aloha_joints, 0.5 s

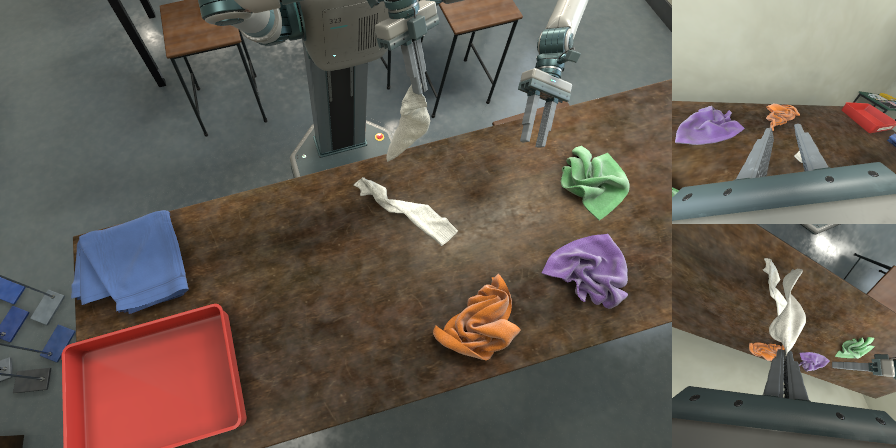R joints 140 17 -94 103 -69 79 -112, 521 41 446, 47 15 -87, -32 95 -1, 3. L joints 129 80 -124 124 -110 25 -123, 642 332 279, 80 -47 -38, -31 -86 42, 40. Torso joints 712. Base. Camera 1141 -300 1238, -40 7 -91, 27 96 -4
[2.244, 1.388, -2.168, 2.169, -1.928, 0.431, -2.144, 0.31, 2.446, 0.296, -1.647, 1.801, -1.198, 1.372, -1.949, 0.02, 0.712, 0.000, 0.000, 0.000]

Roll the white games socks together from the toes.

[2.217, 1.440, -2.100, 2.180, -1.833, 0.434, -2.292, 0.31, 2.407, 0.148, -1.596, 1.690, -1.181, 1.339, -2.033, 0.04, 0.713, 0.000, 0.000, 0.000]
